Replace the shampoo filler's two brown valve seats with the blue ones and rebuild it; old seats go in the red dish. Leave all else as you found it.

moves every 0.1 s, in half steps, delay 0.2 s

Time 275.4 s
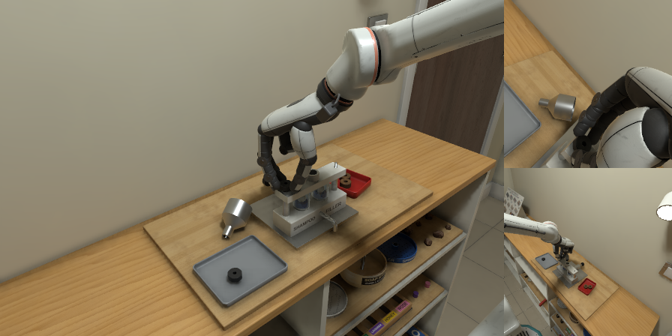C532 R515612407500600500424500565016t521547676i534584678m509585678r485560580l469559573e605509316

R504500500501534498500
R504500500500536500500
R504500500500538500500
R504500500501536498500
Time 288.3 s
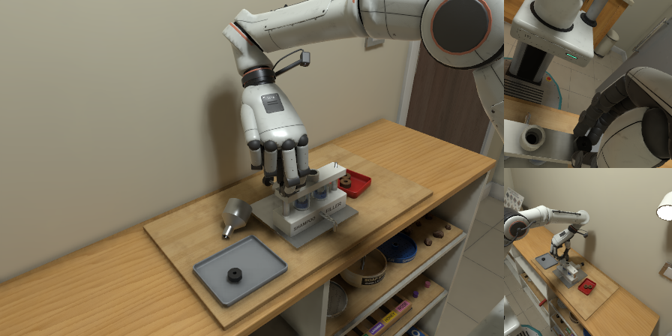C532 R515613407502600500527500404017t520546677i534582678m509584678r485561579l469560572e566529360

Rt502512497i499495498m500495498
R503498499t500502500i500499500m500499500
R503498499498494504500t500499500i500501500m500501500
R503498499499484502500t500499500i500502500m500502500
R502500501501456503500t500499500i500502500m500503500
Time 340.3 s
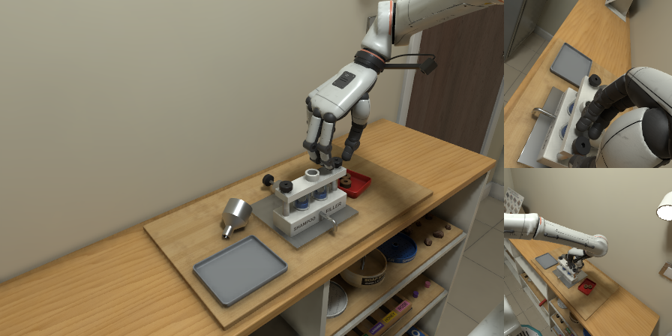C532 R544613428499600502428500431034t521539677i533594678m509594678r486557594l469555585e593518356

hold
hold
hold
hold
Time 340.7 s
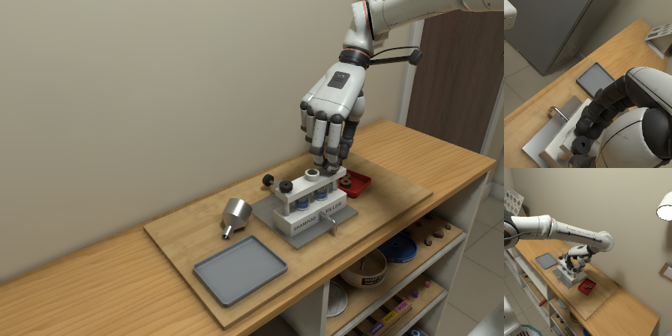C532 R544613428500600500434501424034t521539677i533594678m509594678r486557594l469555585e591521361

Rt500504500i500498500m500497500
R501500498500502500500t500506500i500495500m500495500
Rt500506500m500495500
R504498497500502500500t500506500i500495500m500495500
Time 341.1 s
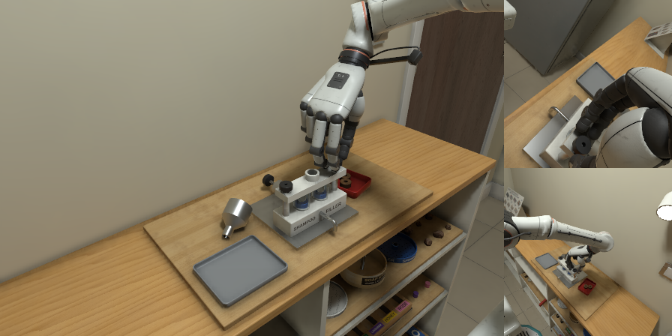C532 R544613428501600500434500425028t521542677i533592678m509591678r486557594l469555585e591521361

Rt500500499i500495500m500495500
R501498498500502500500i500495500m500494500
R501498498500504500500i500495500m500499500
Rt501507499i500499499m500499499r500500499l501500499
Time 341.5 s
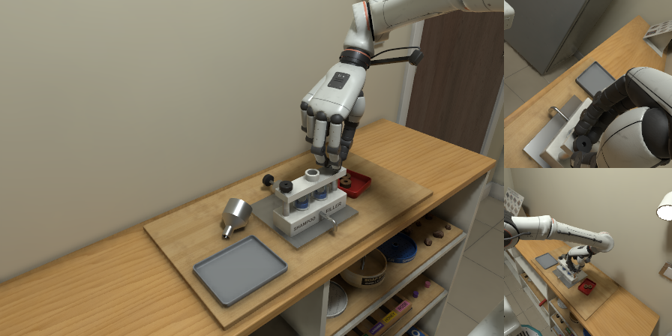C532 R544613428501600500433500426021t521543677i533586678m509586679r486557594l469555585e591521361

R503498499502504501500t501515497i499497498m500496497r500501496l501501497
R501500498502514501500t501516496i499496498m500494497r500500496l501501496
R502498496500550500500i499494498r500500496l501501496
R502498496500584500500i499493498m499494497r500500496l501501496
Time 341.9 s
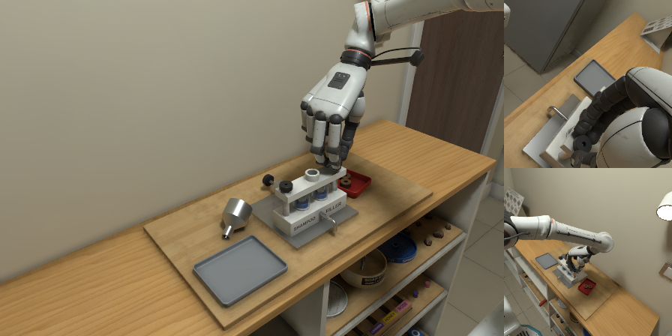C532 R544613428501600500425501434018t521546676i534586678m509585678r486557590l470556582e592520360

R500498496502598501500t502515496i499492498m499493497r500500496
R500498496504602502500t502517495m499492496r500501496l500501497
R501498498504596502500t502518495m500492497r500501496l500500497
R501498498504588502500r500501496l500501497
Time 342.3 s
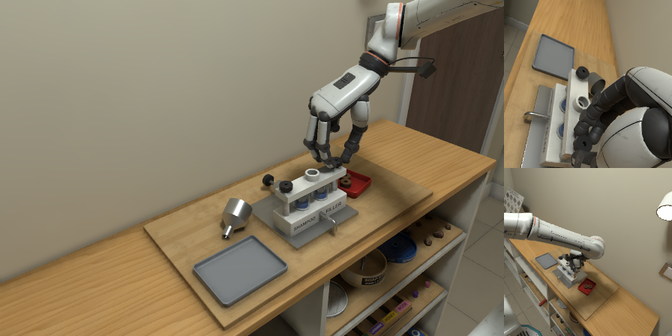C532 R545613428502600499400502492017t521546676i534585678m509585677r486557586l470557578e598512342

R501498498504576502500i498492497r499501496l500501497
R501498498504560502500
R499498497504552500500r499502498l500501497
R501498498503550499500
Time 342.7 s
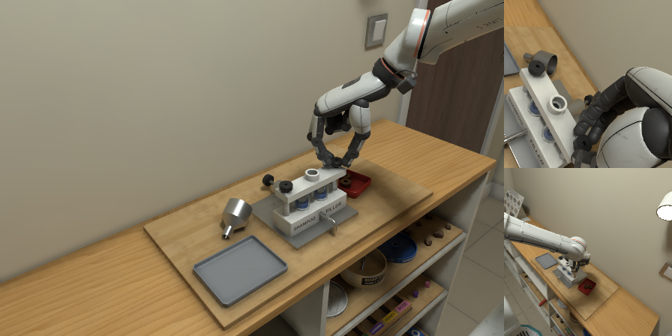C532 R545613428500600499415501552017t521547676i534585678m509585678r486559581l469559574e602509326

R501498498503546499500
R501498498503540499500r500502499
R501498498503534499500
R500500500501534498500
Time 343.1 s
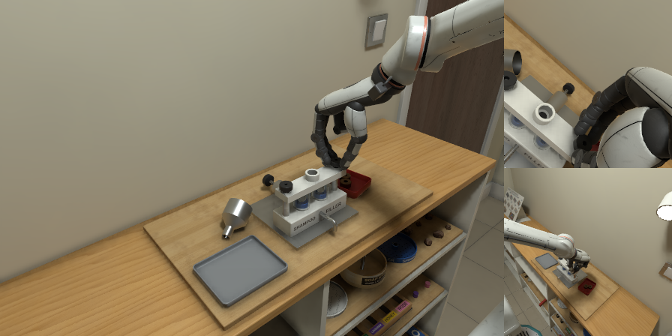C532 R545613428500600499434500575017t521547676i534585678m509586678r486560580l469559572e604509318

R500500500501534498500
R503498499501534498500
R503500499501534498500
R502500501500536500500
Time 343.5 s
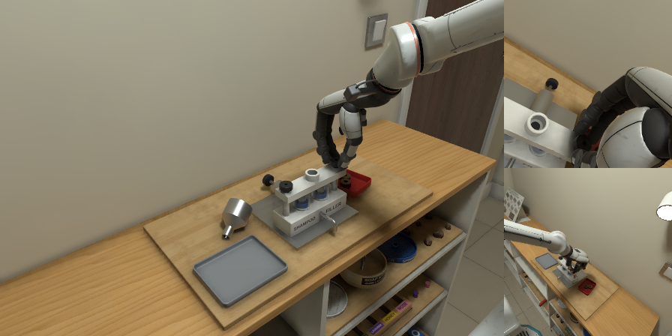C532 R544613428500600500459500591017t521548676i534586678m509586678r486561580l469559572e605509315

R502498501500536500500
R502500501501538498500
R502500501501538498500
R502498501501538498500
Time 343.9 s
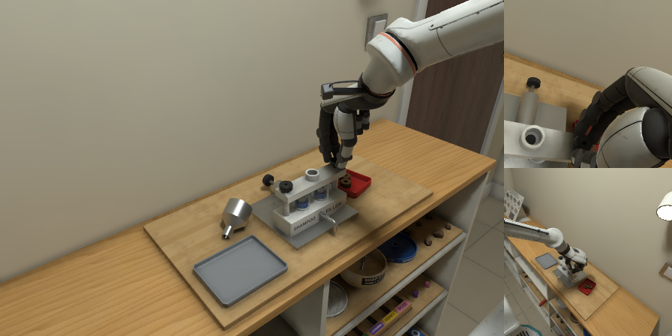C532 R544613428500600500482500598017t521547676i534586678m509586678r486561580l469559572e605509315

R504500502501548498500
R504500502500566500500
R504498502500578500500
R504498502499588497500
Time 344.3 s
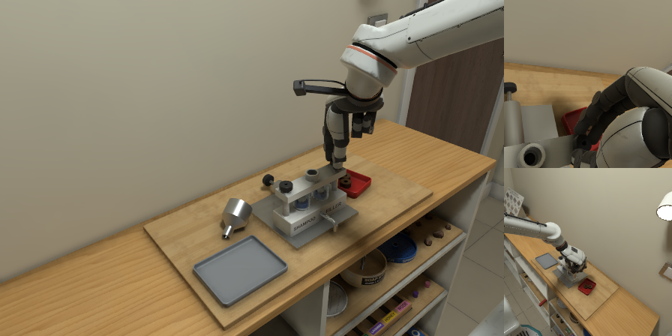C532 R544613428499600500528500596017t522547676i534586678m509585678r486561580l469559572e602509320

R504498502499596497500
R504498502499600497500
R504498500498602499500
R504498500498602499500
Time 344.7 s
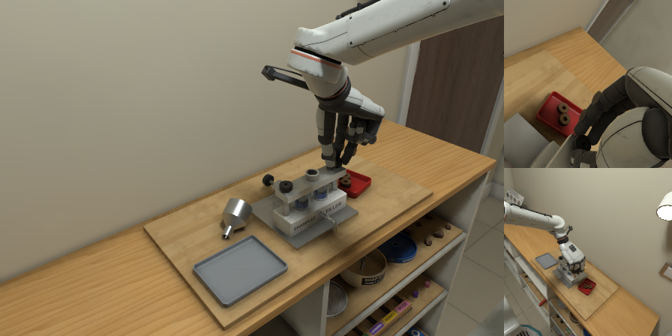C532 R544613428500600501585500552017t522547677i534585678m509584677r486561580l469559572e588511334

R504498500498604499500
R504498500496604500500
R504498500497604501500
R505498498497602501500
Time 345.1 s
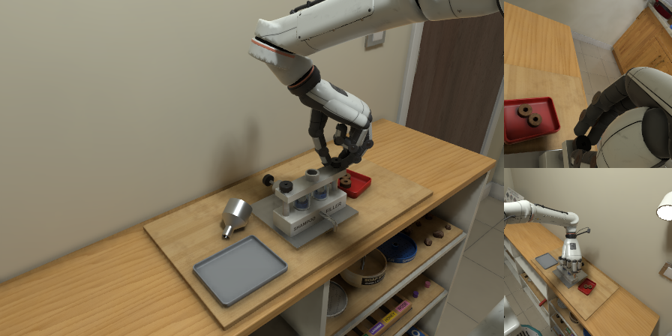C532 R544613428501600502597500476017t522546677i534585678m509585677r486561580l469559572e575520351

R504498497496602503500
R504498497498604504500
R504498497498602504500
R504498497498596504500
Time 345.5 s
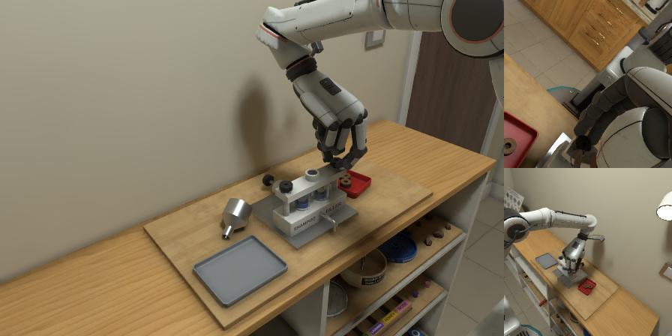C532 R544613428502600502551501414017t521546677i534585677m509584677r486561580l469559572e574528365

R504498497498590504500
R504496497497562505500
R502496496499524506500
hold
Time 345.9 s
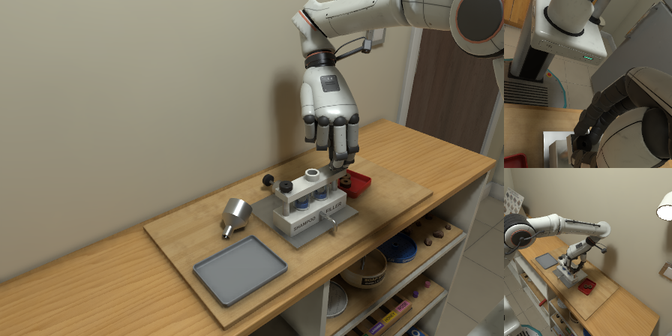C532 R545613428502600500499500400017t520546677i534584677m509585678r486561580l469559572e580529369

hold
Rt501517495i499493498m500494497
R502498496499498502500t500507498i499497499m500497499
R502498496499494502500t500499500i500501500m500501500
R501498498499486502500t500499500
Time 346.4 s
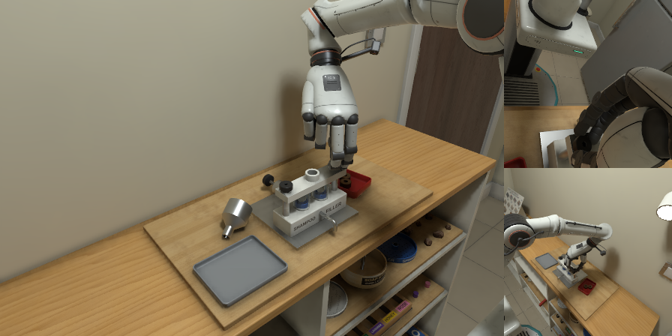C532 R545613428501600500499500400017t520546677i534584677m509585678r486561580l469559572e581528369

R501500498499456502500t500499500i500502500m500502500
R501500498499426502500t500499500i500503500m500502500
R499500497500408500500t500497500i500504500m500504500
R499500497501400498500t500495500i500506501m500508500r500497504l501498505
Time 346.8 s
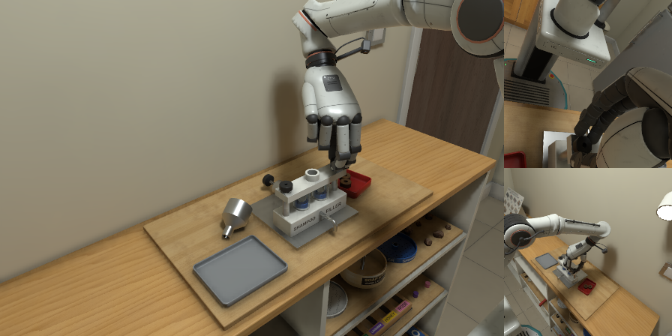C532 R545613428500600500530500405023t521543677i534587677m509587678r486561580l469559572e577529368

R499500497501396498500t500495499m500506500r500498504l500498504
R501498498501394498500t501498499i500504500r500497509l501497508
R501498498499394497500t501500500r500499506l500499504
R501498498498396499500i500501500
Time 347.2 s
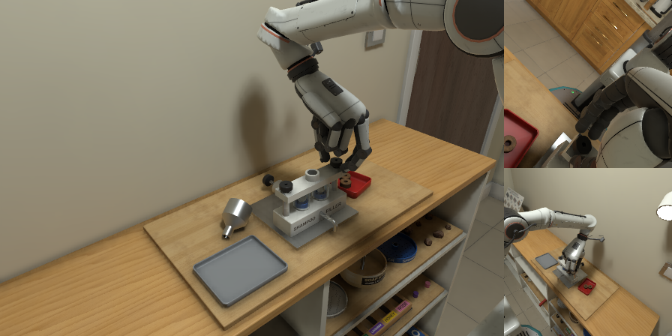C532 R544613428500600501593500462034t521538676i534593678m509594678r486558587l469556579e573524358

R503498499500396500500r500500503l501500502
R503496499502398501500r500500503l501500502
R501496498502396501500r500500503l501500502
R500498496502394501500r500500503l500500503
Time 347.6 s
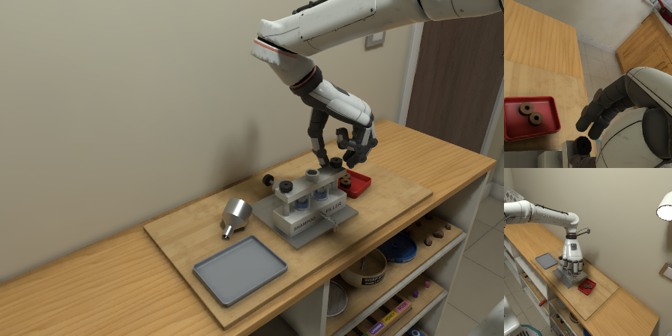C532 R545613428500600500596500530034t521539677i534594678m509594678r486558591l470556581e581515342

R500498496502398501500r500499502
R502498496502400501500
R502498496501408503500
R502498496501422503500
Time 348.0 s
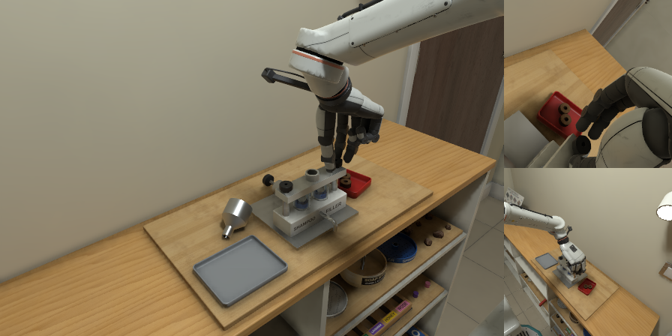C532 R544613428501600499539500592034t521539677i534594678m509594678r486557594l469556584e597509326

R501498498501430503500
R500498500501440503500
R502496501503454504500
R503496499503462504500
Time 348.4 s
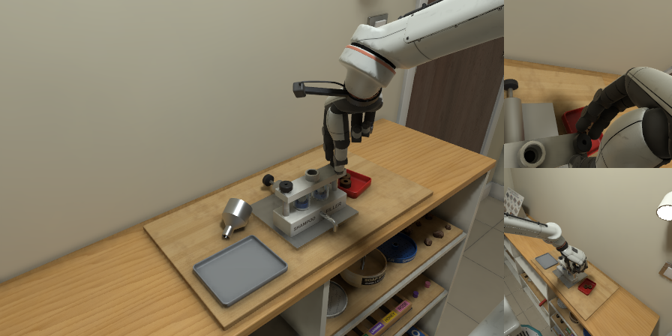C532 R544613428502600499494501600034t521539677i534594678m509594678r486557594l469556584e604509317

R503496499501464503500
R502498501499466502500
R502498501499466502500
R502498501501466503500
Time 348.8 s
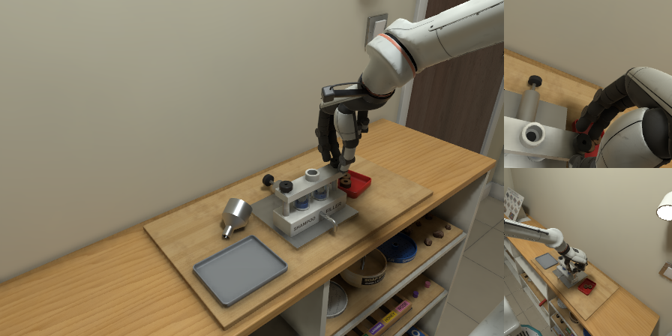C532 R545613428502600500463501593034t521539677i534594678m509594678r486557594l469556584e605509315

R502498501501466503500
R500498500499466502500
R500498500499466502500
R502498501498468504500
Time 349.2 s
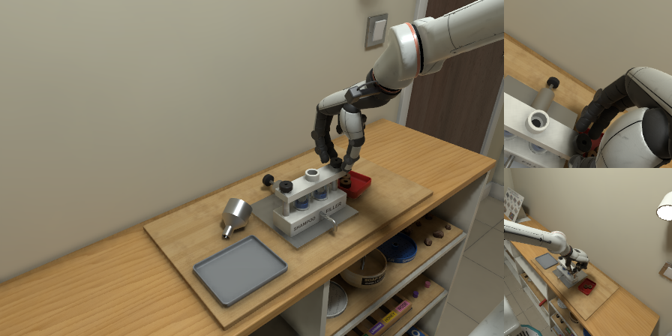C532 R545613428502600500443501582034t521539677i534594678m509594678r486557594l469556584e605509316

R501498503498466504500
R500498500499460502500
R500498500501452503500
R502498501501448503500
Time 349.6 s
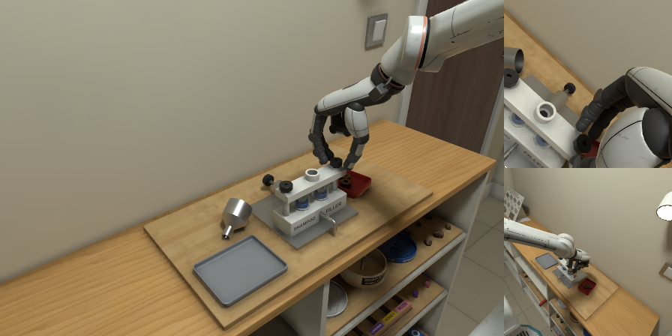C532 R544613428501600500422501563034t521539677i534594678m509594678r486557594l469556584e603509321

R502500501499446502500
R502500501497436501500
R502500501498422499500
R502500501498412499500
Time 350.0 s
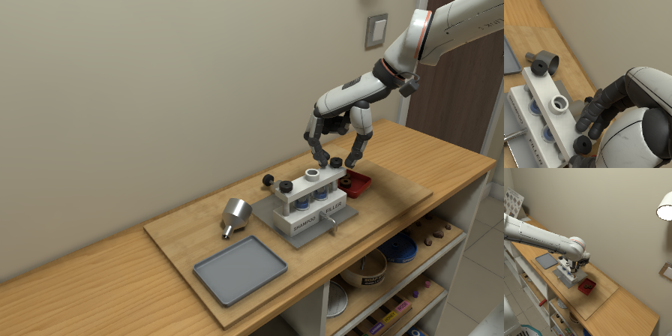C532 R544613428500600502401500515034t521539677i534594678m509594678r486557594l469556584e600510332

R502500501496404500500
R502500501496400500500
R502500501496396498500
R500500500496422498500
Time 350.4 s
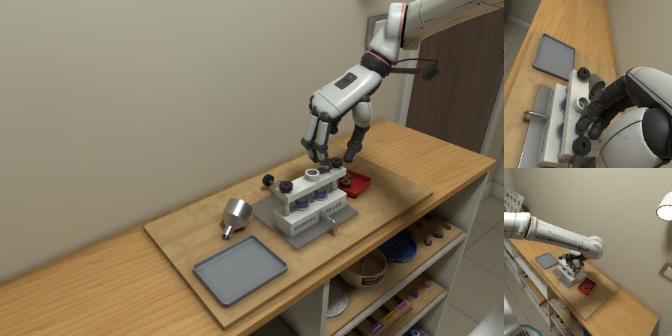C532 R544613428499600502412500452034t521539677i534594678m509594678r486557594l469556584e595516352

R500502500495462497500
hold
hold
hold
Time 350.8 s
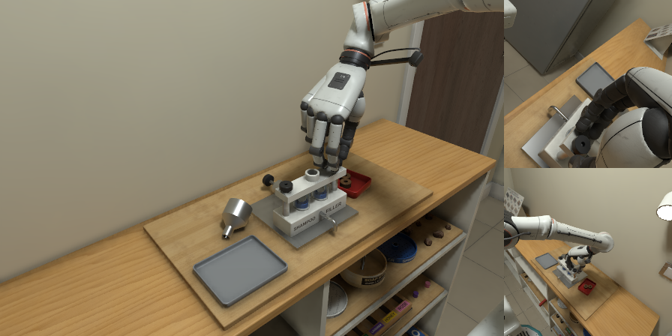C532 R544613428500600500435500424034t521539677i534594678m509594678r486557594l469556584e591521361

hold
R502498496501502498500t500503500i500497500m500498500
Rt500505500i500495500m500495500
R501496498500502500500t500505500i500495500
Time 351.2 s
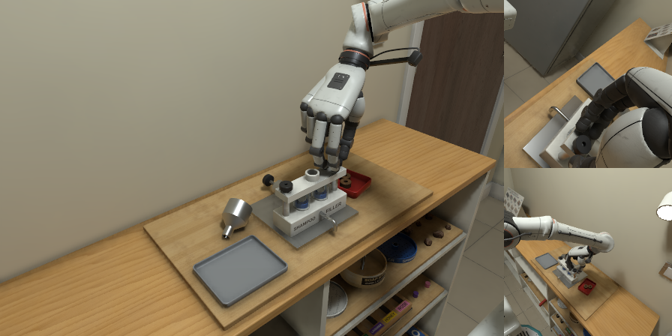C532 R544613428500600500434500425033t521539677i534593678m509594678r486557594l469556584e591521361

Rt500505500i500494500m500495500
R501500498500502500500t500505500i500494500m500495500
R502500496502504501500t499500500i500494500m500495500
Rt500499500i500499500m500495500
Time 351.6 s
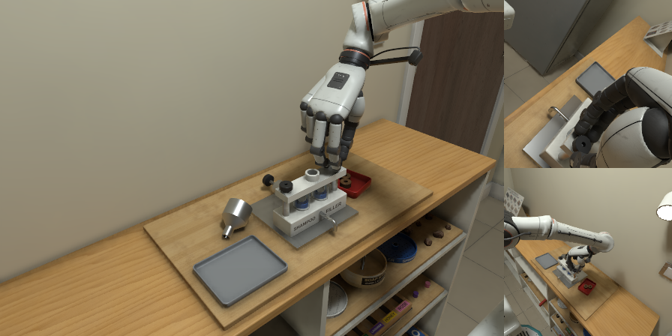C532 R544613428501600500433500426020t522544677i534586679m509586678r486557594l469556584e591521361

R501498498500502500500t500502499i500498499m500499500
R503498499500504500500t501511498i499496499m500498499r500500499l501500499
R503498499500514500500t502516496i499492498m500496498r500500496l501501496
R501498498500548500500t502516496m500494497
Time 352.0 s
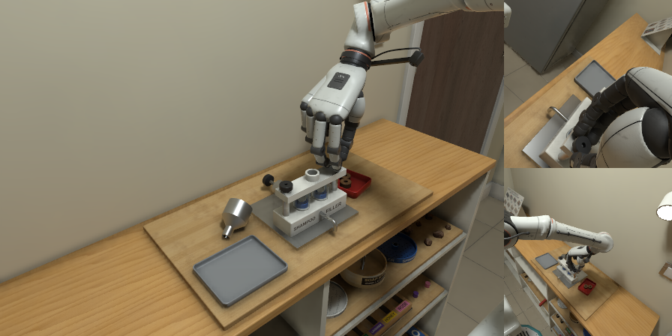C532 R544613428501600500431501427019t521544677i534585678m509585678r486557593l469556584e591520360

R501498498502582501500i498492497r500500496l501501496
R502498496502600501500t502517495i498491497m499493497r500500496l501501497
R502498496502602501500t502519494i497490496m499492496r500500496l501501497
R501498498504596502500r500501496l500501497
